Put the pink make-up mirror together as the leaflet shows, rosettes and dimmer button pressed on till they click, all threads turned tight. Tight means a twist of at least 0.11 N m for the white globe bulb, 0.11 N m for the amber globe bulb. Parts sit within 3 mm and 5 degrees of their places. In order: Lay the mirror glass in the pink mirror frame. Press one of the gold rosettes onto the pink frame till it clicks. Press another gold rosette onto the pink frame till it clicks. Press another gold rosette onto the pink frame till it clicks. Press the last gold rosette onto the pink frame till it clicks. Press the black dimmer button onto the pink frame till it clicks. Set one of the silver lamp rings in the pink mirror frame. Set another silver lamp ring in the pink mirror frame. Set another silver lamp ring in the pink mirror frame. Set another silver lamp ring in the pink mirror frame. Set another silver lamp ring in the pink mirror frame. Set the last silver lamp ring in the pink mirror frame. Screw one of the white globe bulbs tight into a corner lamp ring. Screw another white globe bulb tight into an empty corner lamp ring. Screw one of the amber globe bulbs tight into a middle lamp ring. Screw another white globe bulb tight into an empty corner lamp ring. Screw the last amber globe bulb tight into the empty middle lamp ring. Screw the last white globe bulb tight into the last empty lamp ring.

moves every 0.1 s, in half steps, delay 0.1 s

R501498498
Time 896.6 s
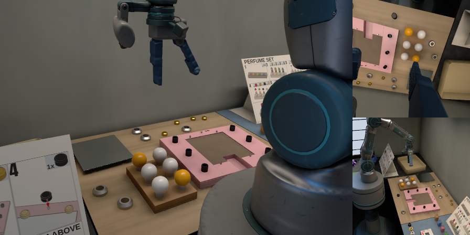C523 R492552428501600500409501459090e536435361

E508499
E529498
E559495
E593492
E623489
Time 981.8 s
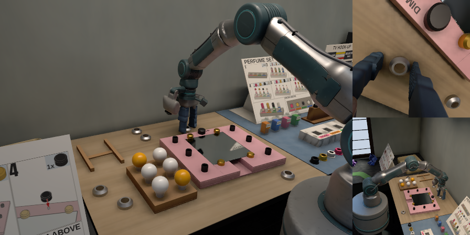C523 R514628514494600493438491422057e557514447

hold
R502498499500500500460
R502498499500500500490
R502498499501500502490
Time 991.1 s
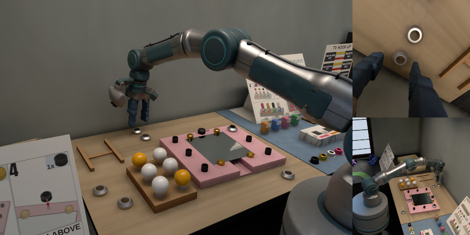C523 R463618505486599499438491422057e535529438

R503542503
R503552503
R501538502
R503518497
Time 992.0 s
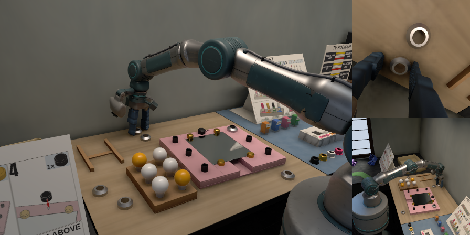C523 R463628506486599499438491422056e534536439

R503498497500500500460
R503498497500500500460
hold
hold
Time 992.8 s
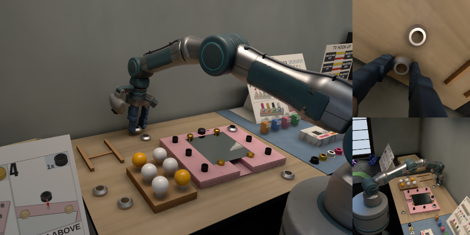C523 R464622505486599499440491421040e536525437

R583466437499484498500
R588468434499482498500
R588472434499482498500
R587472432499482498500
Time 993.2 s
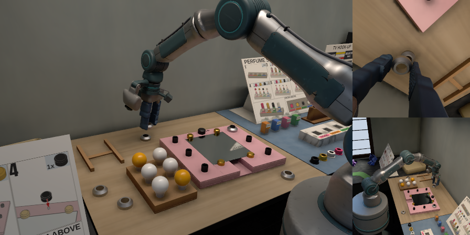C523 R480615492486599498450491414040e546501430

R587472431499482498500
R586474433499482498500
R578480442497484499500
R563492452497486499500
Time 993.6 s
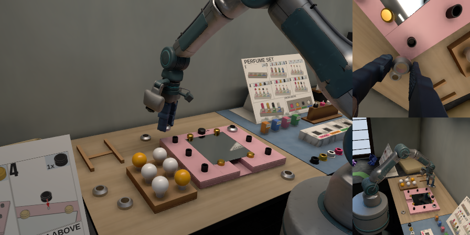C523 R497610478486599496461491408040e556486422

R538510472
R515522489
R504520498
R502510499
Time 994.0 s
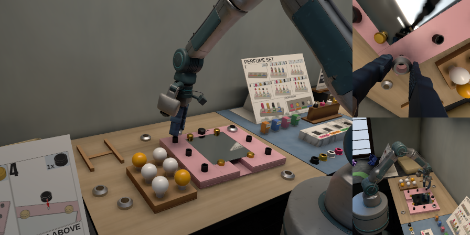C523 R503613474487599494465490407040e557485422

hold
hold
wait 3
R500498500
hold
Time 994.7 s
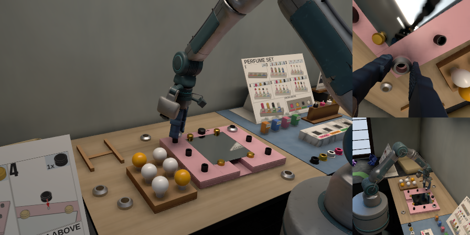C523 R503614474487599495465490407040e557485422

hold
hold
R501500502
R500504504
R500508504
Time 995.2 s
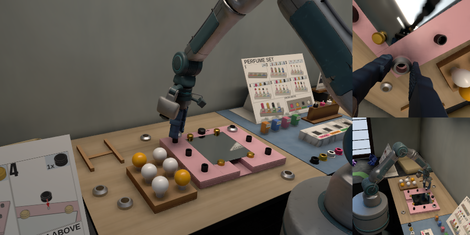C523 R503614474487599495465490407040e556486423

R501510502
R502512499
R502512499
R502508499
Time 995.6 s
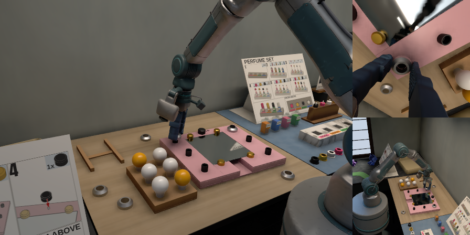C523 R503617474487599495465490407040e555487424

hold
hold
hold
R502504499
R502512499
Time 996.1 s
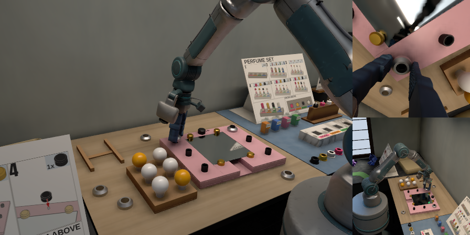C523 R503618474487599495465490407040e555488424

R502512499
R502506499500500500510
R503502497500500500508
R500500496
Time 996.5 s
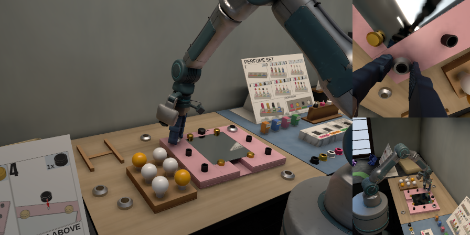C523 R503620474487599494465490407044e554489425

hold
hold
hold
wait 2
R502470499
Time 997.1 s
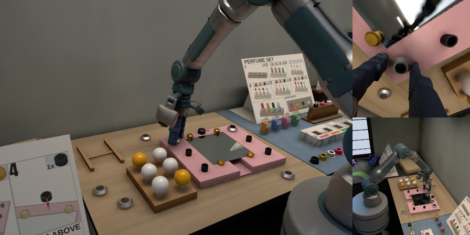C523 R503621474487599494465490407048e554489425

R498444501500500500509
R477440514501500497500
R453460528498500494500
R429482544497498493500
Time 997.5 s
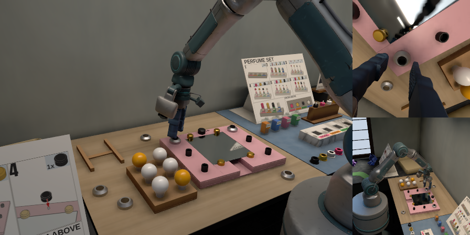C523 R498611477489599494465491407057e554488423

R419494550497498493500
R413498552497500493500
R416500549497500493500
R436514539498500494500
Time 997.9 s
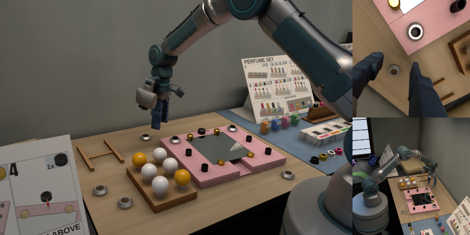C523 R483611487494600492465490407057e542505430

R458528525
R481534512
R495530504
R502518499
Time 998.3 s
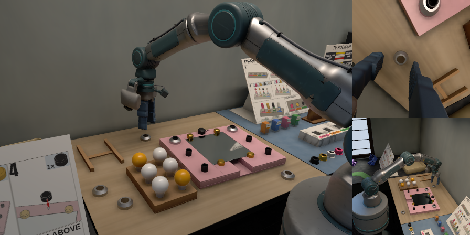C523 R475617491497600491464490407057e538515433

hold
R502498499
hold
R502502499
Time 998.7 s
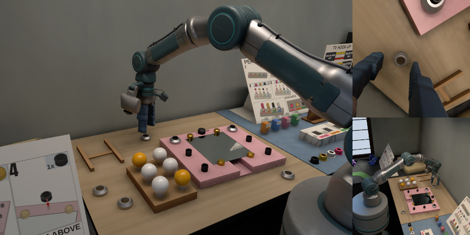C523 R475619491496600491465490407057e538516433

R502522499
R502542499
R502548499
R502536499
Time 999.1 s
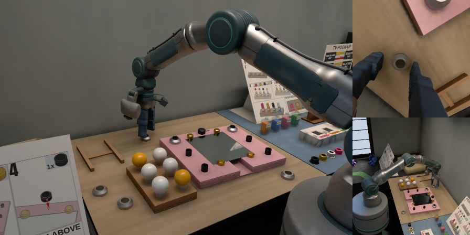C523 R474627491496600491465490407057e536520435

R504520499
hold
hold
hold
R502498499500500500460
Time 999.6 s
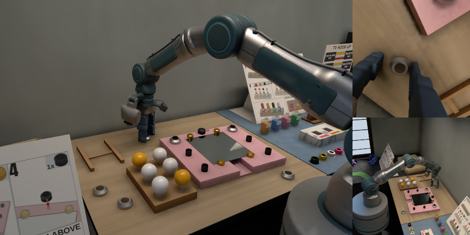C523 R475629491496600491465491407057e536521435

R502498499500500500460
R501498497500500500460
R501496497500500500460
hold
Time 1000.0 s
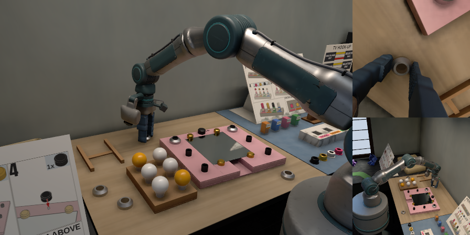C523 R475629491497600492465491407039e536521435

hold
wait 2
R504468499
R505442496
R516428485
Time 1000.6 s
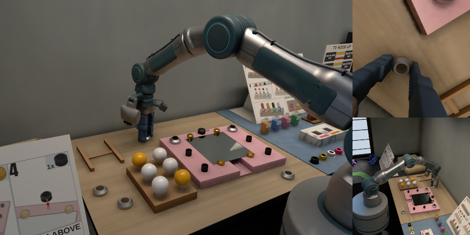C523 R475625491497600492465491407039e537517434

R533440470
R554456451
R568472434
R577482424497502499500
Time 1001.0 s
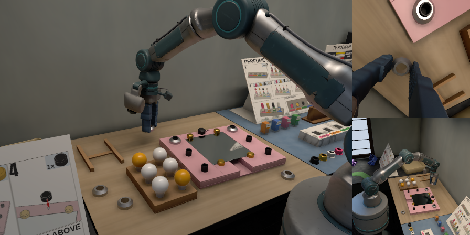C523 R482615484496600492465491407039e543501427

R579484423
R579484425
R579484424
R577482425
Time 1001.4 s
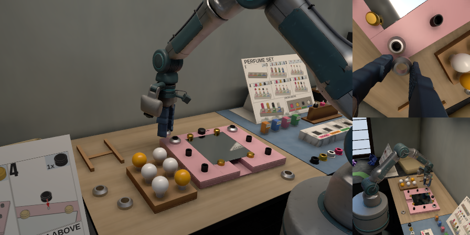C523 R497612469496600491464491407039e552486419

R575484426
R568492435
R556500447
R533514469
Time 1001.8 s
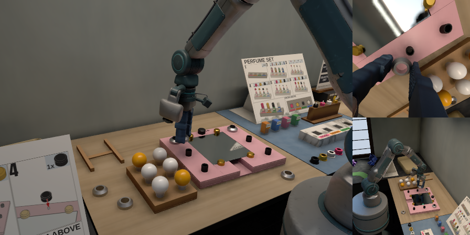C523 R512610455496600491464491407039e560476411

R514524488500502500500
R504522498
hold
R502498499
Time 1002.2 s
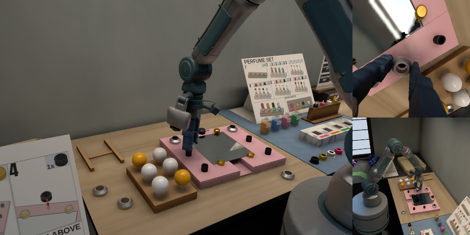C523 R514614452496600491463490408039e559477412

hold
hold
R499500498
R499504498
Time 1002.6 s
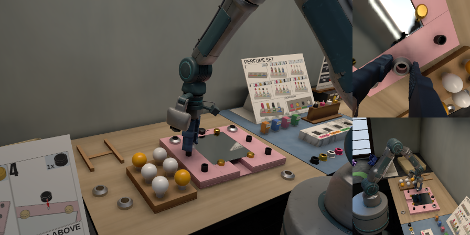C523 R514614452496600491463490408039e559477412

R499510498
R500512500
R502514499
R502514499
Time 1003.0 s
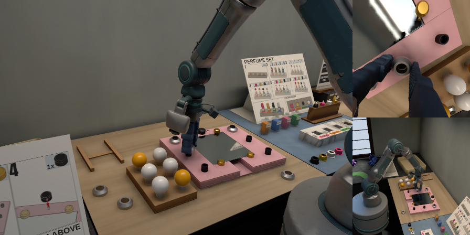C523 R514618452496600491463490408039e558479413

hold
R502502499
hold
hold
R502504499
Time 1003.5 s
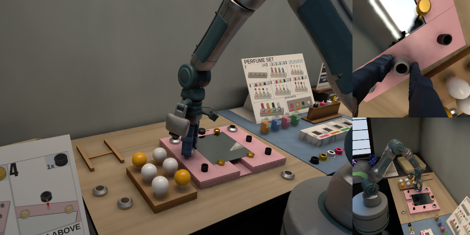C523 R514619452496600491463490408039e557479414

R502512499
R502512499
R502508499500500500510
R503502497500500500509
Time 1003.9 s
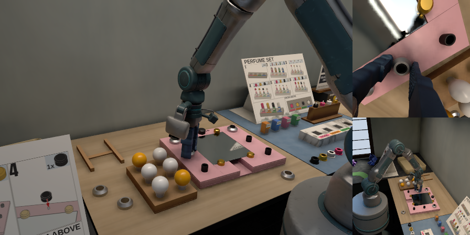C523 R514621452496600491463490408039e556481415

hold
R501498497
hold
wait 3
R502468499
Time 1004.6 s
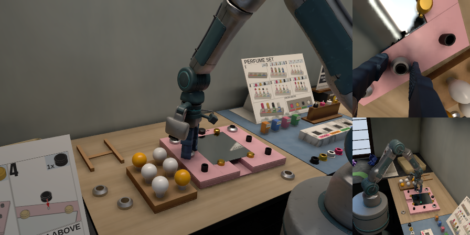C523 R514621452497600491463491408048e556481415

R501438497
R495420493
R485426485500500500509
R462446472
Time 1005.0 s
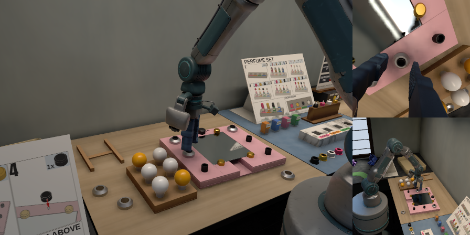C523 R512608450496600491463491408048e561474408

R440466456
R421484442
R411492438
R410498436
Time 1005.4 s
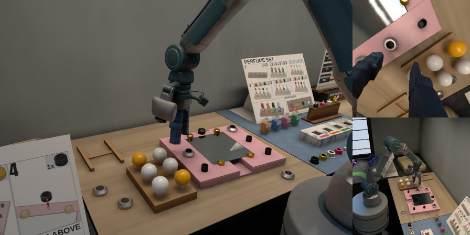C523 R500604442497600492463491408057e555475402

R410500436
R410498436
R409498434
R409496434
